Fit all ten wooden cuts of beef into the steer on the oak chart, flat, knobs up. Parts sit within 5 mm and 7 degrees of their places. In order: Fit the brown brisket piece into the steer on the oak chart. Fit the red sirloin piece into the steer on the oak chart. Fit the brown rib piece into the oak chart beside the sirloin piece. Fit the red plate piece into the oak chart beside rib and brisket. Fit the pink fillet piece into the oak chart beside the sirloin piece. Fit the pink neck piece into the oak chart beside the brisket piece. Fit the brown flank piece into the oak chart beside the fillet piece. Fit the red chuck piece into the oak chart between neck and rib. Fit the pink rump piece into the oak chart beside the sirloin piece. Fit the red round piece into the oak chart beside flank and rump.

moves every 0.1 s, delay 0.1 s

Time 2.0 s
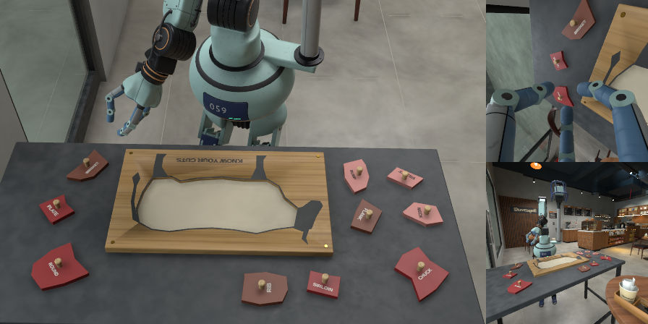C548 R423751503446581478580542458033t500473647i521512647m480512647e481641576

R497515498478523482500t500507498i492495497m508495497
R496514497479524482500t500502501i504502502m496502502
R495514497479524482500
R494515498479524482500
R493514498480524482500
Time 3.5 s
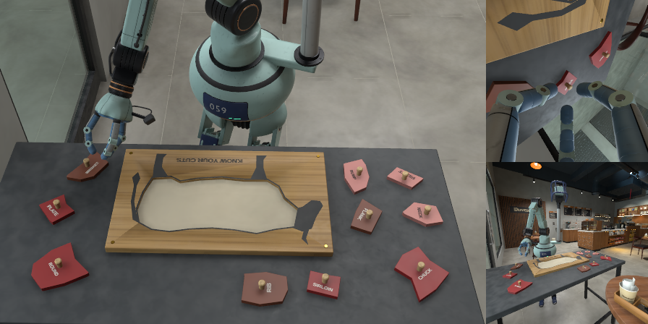C548 R407774503469573439444434449029t500477647i520512647m481511647e460650564

R480517516483526482500
R480517518483526483500
R481516519484524485500
R484515518486521488500
R488513517489517490500
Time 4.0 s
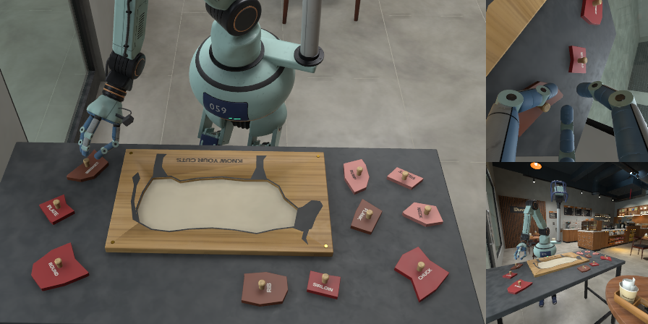C548 R396783512460564435413450504029t500477647i520512647m481511647e446658561

R491510513492512493500
R494506508495508496500
R497503504497505497500
R499501502
hold
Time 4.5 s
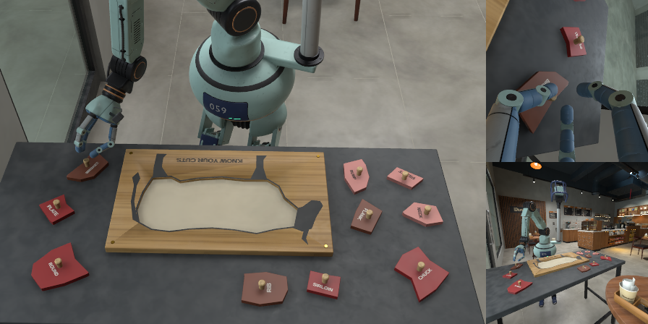C548 R393787517455561435411461525029t500477647i520512647m481511647e439663560

hold
R500501499
R499504497
R498509495
R498515496501500500500
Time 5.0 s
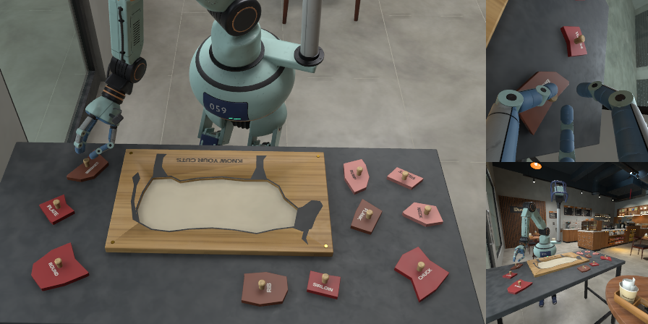C548 R392788517455561435411461525029t500477647i520512647m481511647e438664560

R498519498
R499515499
R500510500
hold
R500502500
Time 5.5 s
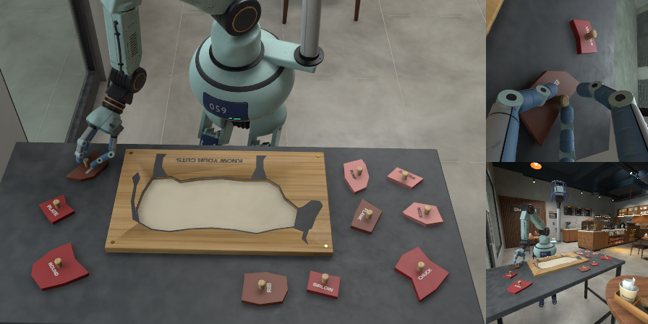C548 R392796516455562436411461524029t500477647i520512647m481511647e433670556

hold
R500500500
Rt500505500i495497500m505497500
hold
Rt500505500i495497500m505497500
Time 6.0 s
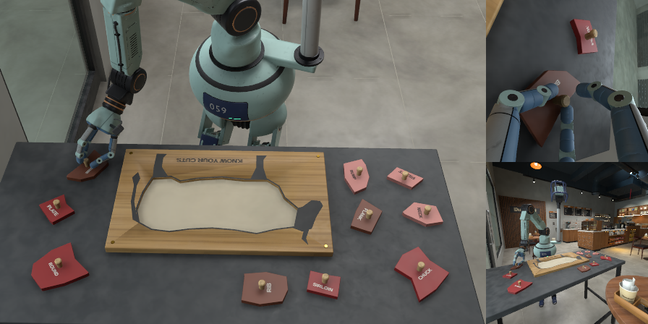C548 R392796516455562436411461524024t500480647i518510647m482510647e433670556

Rt500505500i495497500m505497500
Rt500501500i498499499m503499499
Rt500504498i495497497m507496496
R500499500t500506496i493496495m509494494
R500493500t500506497
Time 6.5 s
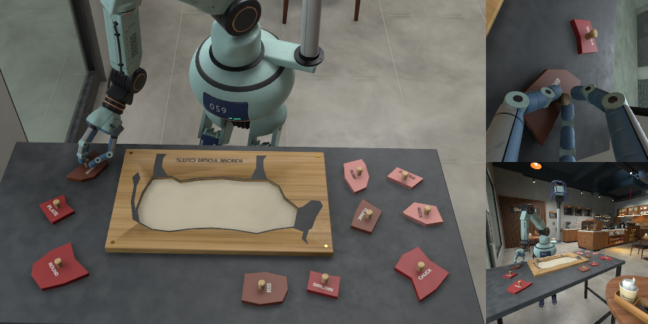C548 R392796516455562436411461524012t500484646i510506644m488509646e433670556

R502486500500499500500t500507497i496497498m507494496
R510480499500495500500m506493497
R519477497500490500500t500506498i498499500m504494498
R526481495500485500500t500505498i499500500
R531486494500482500500
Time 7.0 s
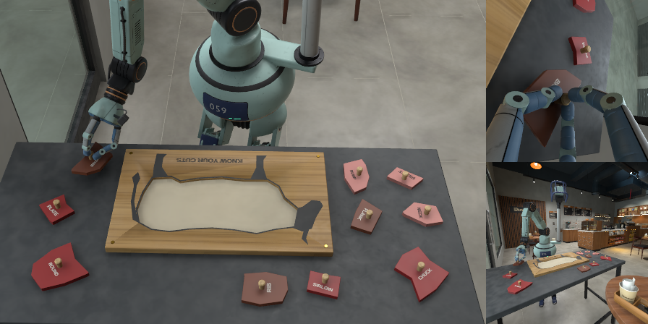C548 R398786515462562431409461515012t500484646i509505644m488508647e439663560

R533491493500481500500i498499499m505493496
R534493493500481500500t500506497i497498498m506492496
R534495493500481499500t500507497
R535495493500481499500
R535497493500481500500i498499499
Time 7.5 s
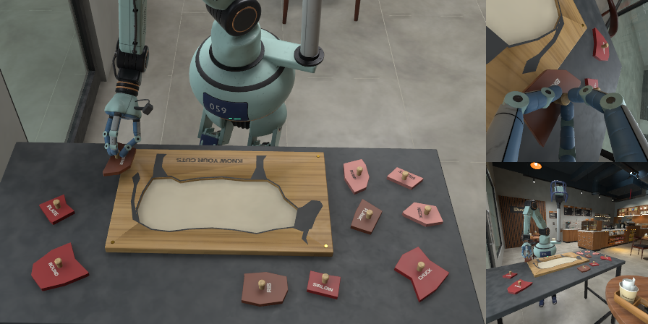C548 R419781510490562422410461480011t500484646i509505644m487508646e445658563

R534498492500480500500
R534498492500480499500
R534498492500481499500
R534499492500481500500
R534500493500481500500
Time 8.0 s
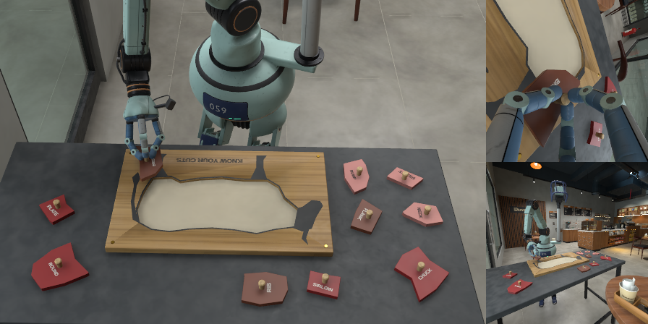C548 R438780506518562424423460450011t500484646i509505644m487508646e447657561

R534500493500481499500m505491496
R533500492500481499500
R533500492500481500500
R534500492500481500500
R534500492500481500500
